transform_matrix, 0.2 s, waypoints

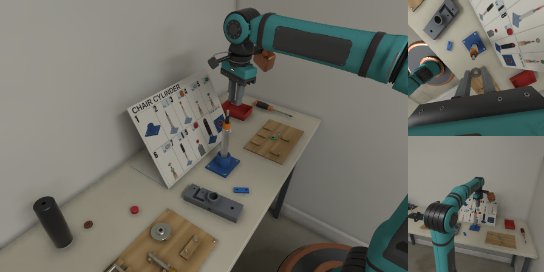R 601 108 1056, 0 -1 -100, 100 -5 0, 24. Base. Camera 94 648 1455, 62 -51 -60, -62 -79 3
matrix: 0.055 0.998 0.004 0.601 0.998 -0.055 -0.007 0.108 -0.007 0.004 -1.000 1.056; gripper: 0.024
base: 0.000 0.000 0.000

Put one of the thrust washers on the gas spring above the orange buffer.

matrix: 0.054 0.999 0.002 0.603 0.999 -0.054 -0.001 0.132 -0.001 0.002 -1.000 1.076; gripper: 0.000
